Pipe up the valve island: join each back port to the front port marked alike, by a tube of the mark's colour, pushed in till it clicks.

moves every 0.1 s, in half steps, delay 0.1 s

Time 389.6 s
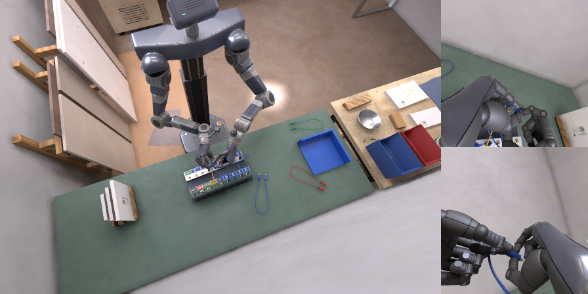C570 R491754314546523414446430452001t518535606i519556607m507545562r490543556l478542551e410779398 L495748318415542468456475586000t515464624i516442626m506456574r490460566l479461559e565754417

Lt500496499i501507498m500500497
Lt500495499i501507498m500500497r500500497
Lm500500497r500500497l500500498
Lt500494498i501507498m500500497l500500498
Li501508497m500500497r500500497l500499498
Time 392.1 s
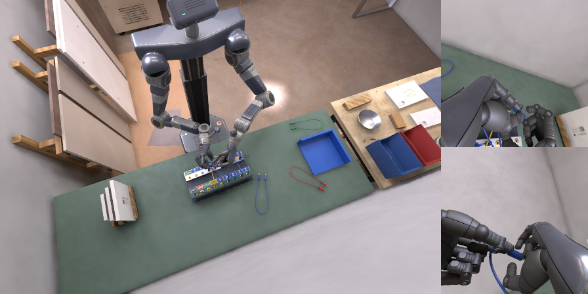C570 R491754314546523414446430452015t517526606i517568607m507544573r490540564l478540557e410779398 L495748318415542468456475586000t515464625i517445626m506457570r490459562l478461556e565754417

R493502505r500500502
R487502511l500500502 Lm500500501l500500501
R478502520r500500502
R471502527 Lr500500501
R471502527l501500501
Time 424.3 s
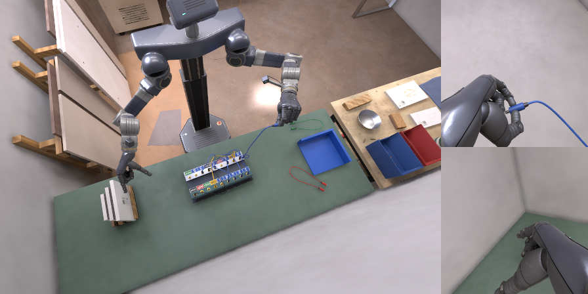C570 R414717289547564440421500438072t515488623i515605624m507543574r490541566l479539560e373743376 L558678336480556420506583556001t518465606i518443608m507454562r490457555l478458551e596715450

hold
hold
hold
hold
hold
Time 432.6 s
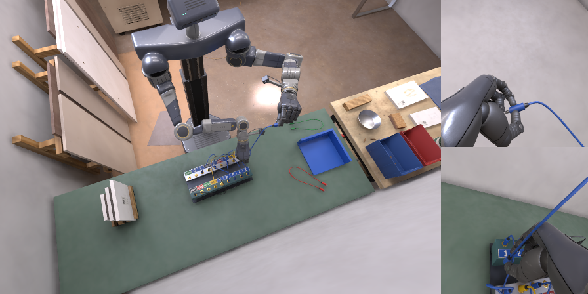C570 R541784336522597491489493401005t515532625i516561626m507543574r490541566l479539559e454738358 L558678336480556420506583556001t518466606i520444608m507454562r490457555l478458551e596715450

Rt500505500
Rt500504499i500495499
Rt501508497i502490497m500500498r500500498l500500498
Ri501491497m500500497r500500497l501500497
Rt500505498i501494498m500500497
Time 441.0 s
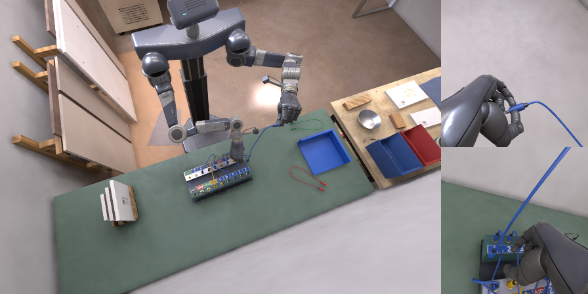C570 R533783337522597491489493401014t515526625i515567625m507544574r490540566l478540559e446741356 L558678336480556420506583556001t518466606i518444608m507454562r490457555l478458551e596715450

R523500499501500498500e529486505
R527500501
R523500499
R517500498498500499500
R512500500
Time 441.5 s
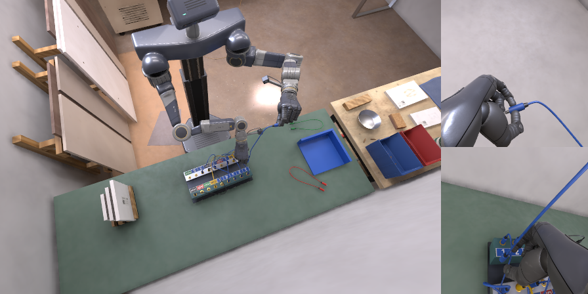C570 R541784336523597491489494401014t515526625i515567625m507544574r490540566l478540559e453738358 L558678336480556420506583556001t518466606i518444608m507454562r490457555l478458551e596715450

R506500501
R502498501
hold
hold
hold
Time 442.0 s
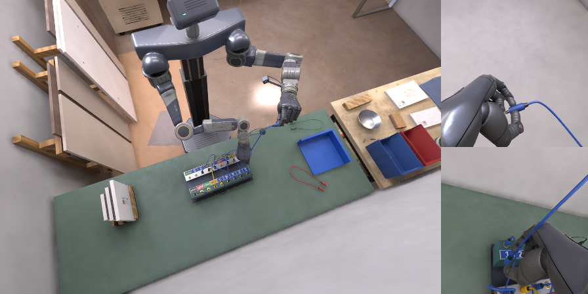C570 R543783336523597491489493401014t515526625i515567625m507544574r490540566l478540559e454738358 L558678336480556420506583556001t518466606i518444608m507454562r490457555l478458551e596715450

hold
hold
R497500501t500506500i500495500
R498500499
Ri500495500
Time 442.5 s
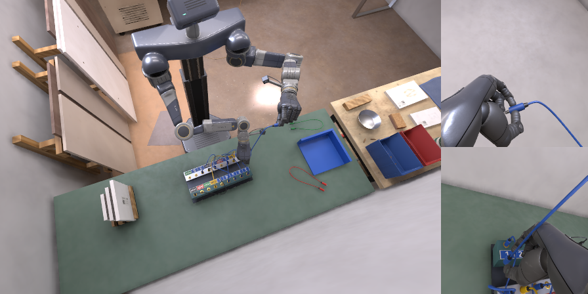C570 R543784336523597491489493401011t515529625i515565625m507544574r490540566l478540559e454738359 L558678336480556420506583556001t518466606i518444608m507454562r490457555l478458551e596715450

Rt500505500i501495500
Rt500505500i501495500
Rt500505500i501495500
Rt500502499i500498499
Rt500506498i500494498m500500499r500500499l501500499
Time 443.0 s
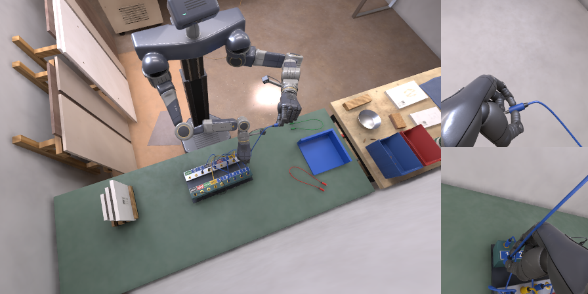C570 R543784336523597491489493401000t515536625i516558626m507544574r490540566l478540559e454738359 L558678336480556420506583556001t518466606i518444608m507454562r490457555l478458551e596715450

Rt500502499i500498499m499500500r499500500l500499500
Rt500507498i501494498m500500499r500500499l500500499
Rt501511497i502490497m500500497r500500497l500500497
Rt501512496i502488496
Rm500500497r500500497
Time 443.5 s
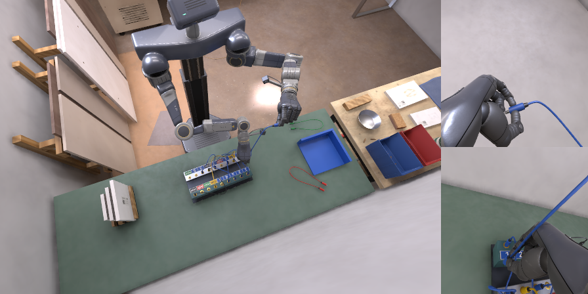C570 R543784336523597491489493401000t515538624i516556625m506544573r490540565l478539558e454738359 L558678336480556420506583556001t518466606i518444608m507454562r490457555l478458551e596715450

Rt501507498i501493498m500500497r500500497l501501498
Rt501505499i501495499
Rt501501499i500499499m500500499r500500499l501500500
Rt500494500i499506500m500499503r500500502l501499502
Rt500489500i498511500m500500505l500499504
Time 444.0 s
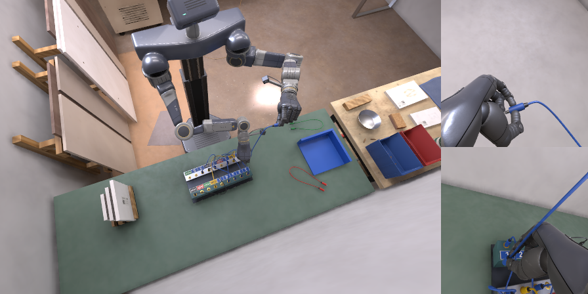C570 R543784336523597491489493401000t515538624i516556625m507544569r490540561l479540555e454738359 L558678336480556420506583556001t518466606i518444608m507454562r490457555l478458551e596715450

Rt500489501i499511501m500500505r500500502
Rm500500502r500500502
Rm500500501r500500502l500500502
Rt500499500r500500502
hold
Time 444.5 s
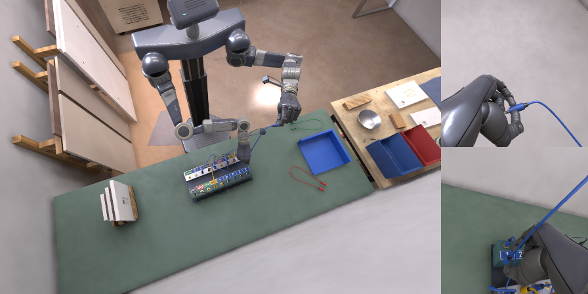C570 R543784336523597491489493401014t515526625i515567626m507544574r490540564l479539559e454738359 L558678336480556420506583556001t518466606i518444608m507454562r490457555l478458551e596715450

Rr500500501
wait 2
R496500503
R491500504
R482500504
R469500503
R460500505
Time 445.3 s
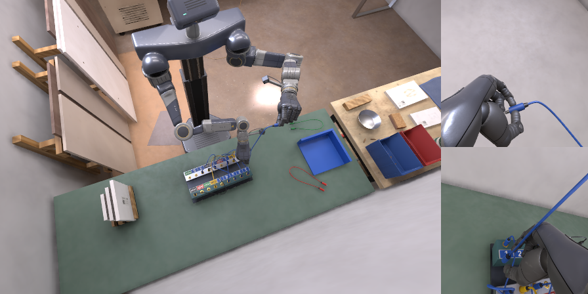C570 R541784336523597491489493401014t515526624i515568626m507544574r490540566l479539560e451739358 L558678336480556420506583556001t518466606i518444608m507454562r490457555l478458551e596715450

R463500505
R473500503
hold
R495500502
hold
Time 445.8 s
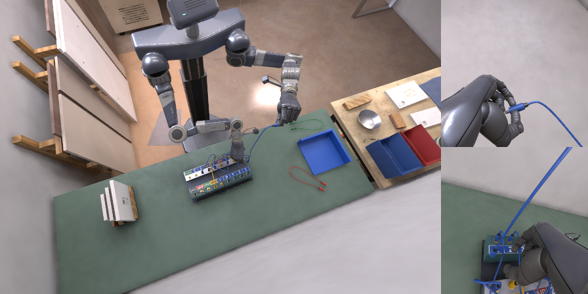C570 R534784337523597491489493401014t515526624i515568626m507544574r490540566l479539560e446741357 L558678336480556420506583556001t518466606i518444608m507454562r490457555l478458551e596715450

hold
R504500500
R513500498e523488504
R520498497e529484505
R524498497
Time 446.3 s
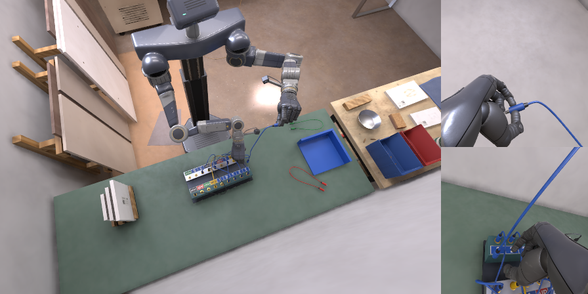C570 R536784336523597491489493401014t515526624i515568626m507544574r490540566l479539560e448740357 L558678336480556420506583556001t518466606i518444608m507454562r490457555l478458551e596715450

R523498499
R516498500
R509500500
R506500501
hold
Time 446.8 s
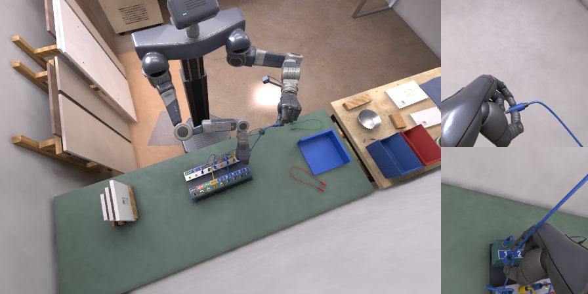C570 R542784336523597491489493401014t515526624i515568626m507544574r490540566l479539560e453738358 L558678336480556420506583556001t518466606i518444608m507454562r490457555l478458551e596715450

hold
hold
R497500501
hold
Rt500505500i500494500
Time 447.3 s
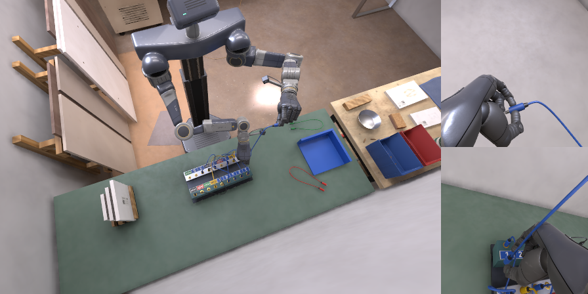C570 R543784336523597491489493401014t515526624i515568626m507544574r490540566l479539560e454738359 L558678336480556420506583556001t518466606i518444608m507454562r490457555l478458551e596715450

R497498501
Rt500505500i500494500
Rt500505500i501493500
R497500501t500505500i501494500
Rt500505500i501495500
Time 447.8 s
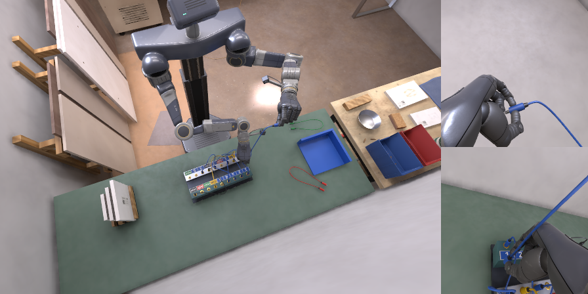C570 R543784335523597491489493401004t515533625i516559626m507544574r490540566l479539560e454738359 L558678336480556420506583556001t518466606i518444608m507454562r490457555l478458551e596715450

Rt500505500
Rt500504498i500494498l500500499
Rt501509497i502489496m500500497r500501498l500500497
Rt501509497i502487496r500500497l501500497
Rt501511497i502488496m500500497
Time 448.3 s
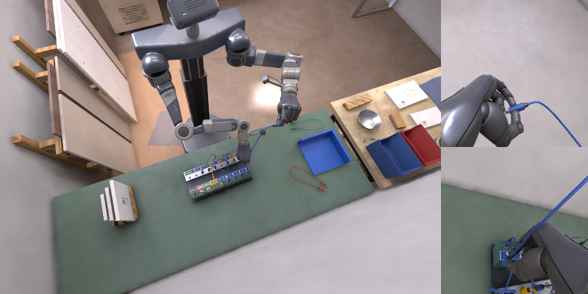C570 R543784335523597491489493401000t515537624i517554625m507544572r490540564l479539558e454738359 L558678336480556420506583556001t518466606i518444608m507454562r490457555l478458551e596715450

Rt501511496i502488495m500500497r500500497l501501497
Rt501508498i501492497m500500497r500500497
Rt500504499i500496499m500500497
Rm500500497r499501498l500500498
Rt500503499i500497499l500500499
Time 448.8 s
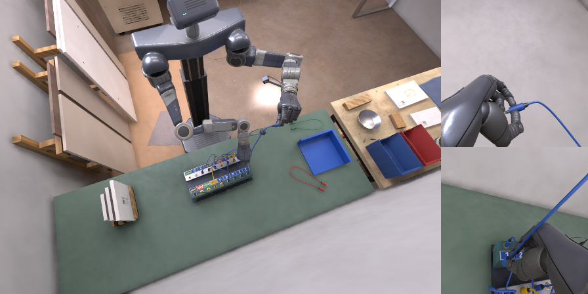C570 R543784335523597491489493401000t515536624i516554626m507544568r491540561l479540555e454738359 L558678336480556420506583556001t518466606i518444608m507454562r490457555l478458551e596715450

Rt501498500i500503500m500500502r500500502l500500502
Rt501492500i499510500m500500506r500500502l500500502
Rt501491500i499513500m500500505r500500506l500499505
Rt500492500m499501503
Rm499500502r500500502l500499503
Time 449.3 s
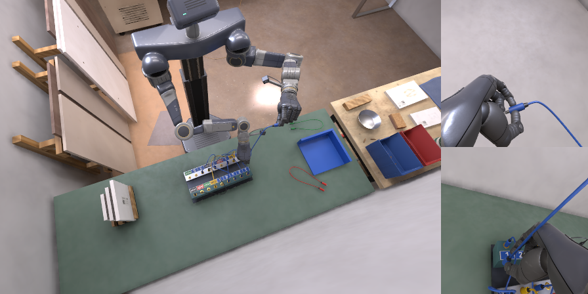C570 R543784335523597491489493401012t515528624i515566626m507544572r490540565l479539558e454738359 L558678336480556420506583556001t518466606i518444608m507454562r490457555l478458551e596715450

Rr500500501
hold
Rm500500501
hold
R495500502
R487498502
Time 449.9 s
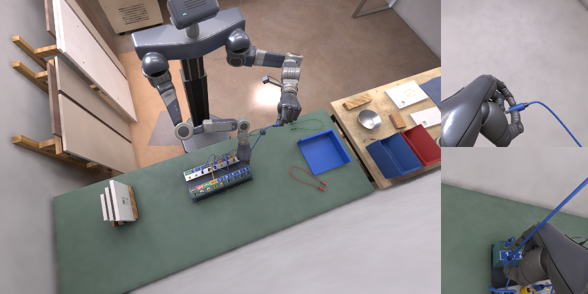C570 R543784335523597491489493401015t515526624i515568626m506544574r490540566l478539559e454738359 L558678336480556420506583556001t518466606i518444608m507454562r490457555l478458551e596715450

R475498504
R463500505
R460502505
R468500505
R480498503
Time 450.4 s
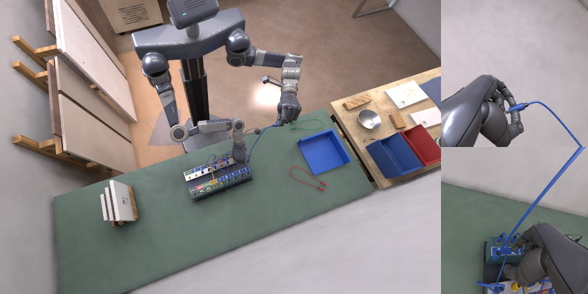C570 R535784336523597491489493401015t515526624i515568626m506544574r490540566l478539559e448740357 L558678336480556420506583556001t518466606i518444608m507454562r490457555l478458551e596715450

R490500501
hold
hold
hold
R505500503e515490502
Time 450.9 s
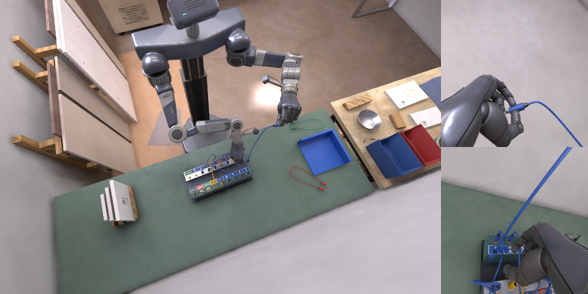C570 R534784336523597491489493401015t515526624i515568626m506544574r490540566l478539559e446741356 L558678336480556420506583556001t518466606i518444608m507454562r490457555l478458551e596715450

R513500501498500499500
R521498500
R525498500
R522500501
R516500500
